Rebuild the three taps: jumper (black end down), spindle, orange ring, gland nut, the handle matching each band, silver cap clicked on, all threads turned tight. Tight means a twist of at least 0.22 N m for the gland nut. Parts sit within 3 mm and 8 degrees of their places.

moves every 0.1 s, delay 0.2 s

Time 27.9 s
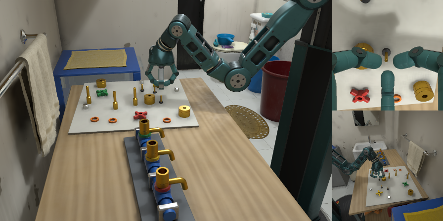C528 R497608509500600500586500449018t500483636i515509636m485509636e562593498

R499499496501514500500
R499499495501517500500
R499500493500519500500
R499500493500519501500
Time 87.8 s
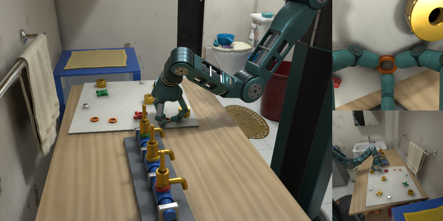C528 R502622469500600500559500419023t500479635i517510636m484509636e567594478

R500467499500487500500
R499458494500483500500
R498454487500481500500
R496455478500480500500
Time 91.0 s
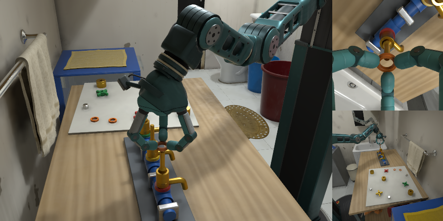C528 R500585376499600499587501549022t500480636i516509635m484509635e557546433

R500518500i471481467m529481467
R500523500i471481467m529481467
R500524500i471481467m529481467
R500521500i471481467m529481466
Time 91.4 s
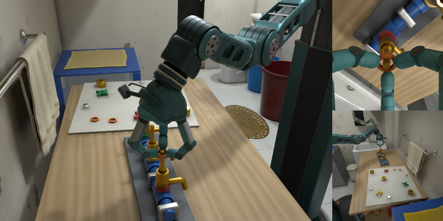C528 R500590376499600500587501549022t500480636i516509636m484509636e557548434

R500517500i471481467m529481466
R500513500i471481467m529481466
R500513500i471481467m529481466
R500514500i471481468m529481467
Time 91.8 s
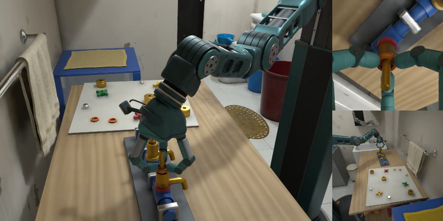C528 R500598376499600500587501549022t500480636i516509636m484509636e558551434

R500515500i471481468m529481467
Ri470483466m530483466
hold
hold
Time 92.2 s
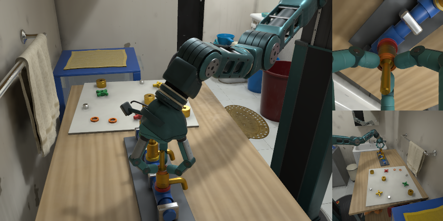C528 R500599376498600499587503549022t500480636i516509635m484509635e558552434

R500508500t500514491i482489486m518489486
R500502500t500500501i499500500m501500500
R500500500t500499500i500500501m499500500
Rt500498500i501501500
Rt500497500i502501500m498501500
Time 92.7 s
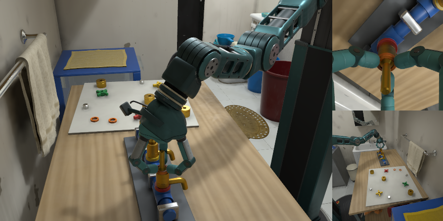C528 R500599376499600500587501549022t500480636i516509636m484509636e558552434

Rt500496500i503502500m497502500
Rt500495500i506503500m494503500
R500499500t500499500i503502500m497502500
R500493500t500497501i505503501m495503501
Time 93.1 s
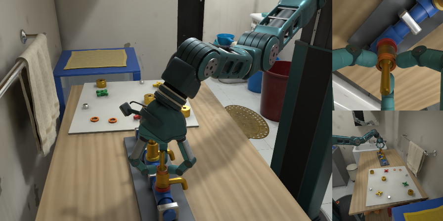C528 R500599376499600500587501549029t500475636i519511636m481511636e558552434

R499485501
R498471503500501500500
R496462509500503500500t500499500
R489462523500508500500
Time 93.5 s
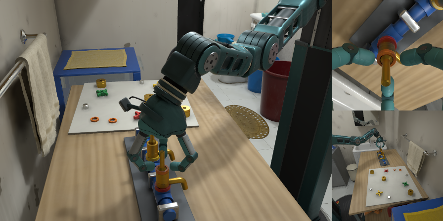C528 R500595376499600500587501549038t500473637i523513637m477513636e557551434

R482471538500514500500
R477483549500518499500
R475494553500519499500
R475503554501519500500
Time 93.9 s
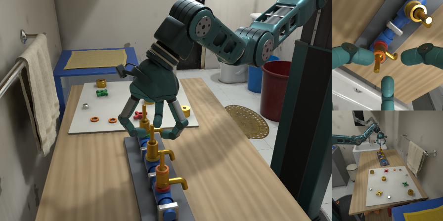C528 R494581387499600499593501536039t500472637i524514637m476514636e554549437

R475507553501519500500
R475509552501519500500
R475509553500520500500
R475509553500520500500
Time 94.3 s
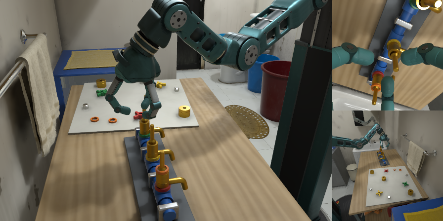C528 R484582409499600499600501510039t500472637i524514637m476514636e549555446

R475509553501519500500
R475510552501519500500
R476512552500519500500
R476515551500518500500
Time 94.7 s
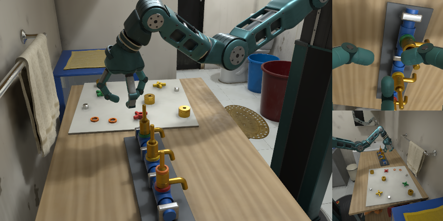C528 R474586431499600500598501482039t500472637i524514637m476514636e543558456

R476518551501518500500
R477523549501518500500
R478528546500517500500
R481536539500514501500
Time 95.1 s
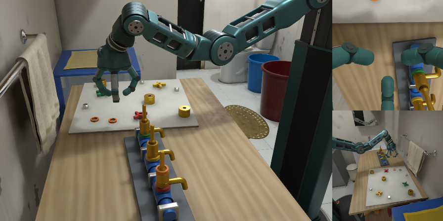C528 R464592452500600500590500457039t500472637i524514637m476514636e538558466

R485540532500512501500
R491538520501507501500
R495529509501504501500
R499516502
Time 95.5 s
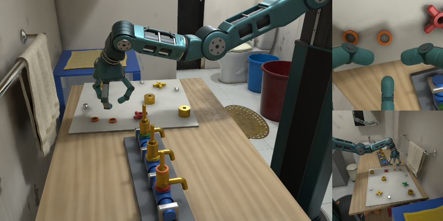C528 R457607467500600500580500440039t500472637i524514637m476514636e535557474

R500505500500500500500
hold
hold
hold
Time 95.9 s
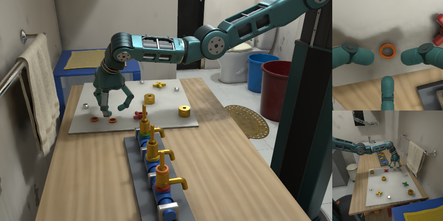C528 R456613469500600501579501439039t500472637i524514637m476514636e534556475

Re500504500
Re500507500
R500499500e500511500
Re499513500
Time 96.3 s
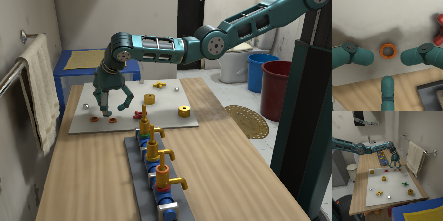C528 R456613469500600501579501439039t500472637i524514637m476514636e534557475

Re499515500
Re498515499
Re498515499
R500500500e498513499
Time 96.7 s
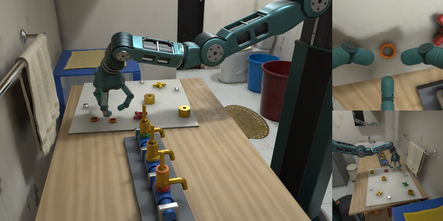C528 R456613469499600500579501439039t500472637i524514637m476514636e534563475

Re498511499
R500500500
Re499506500
hold
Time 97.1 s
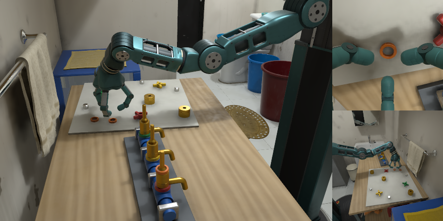C528 R456613469500600501579501439039t500472637i524514637m476514636e533568475

hold
hold
hold
hold
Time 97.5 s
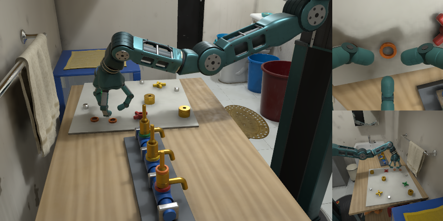C528 R456613469500600500579501439039t500472637i524514637m476514636e533569475

R500512500
R501523500t500504500i497498500m502499500
R501526500t500506500i495497500m504497500
R500520499499500500500
R500512500t500504500i495497500m504497500
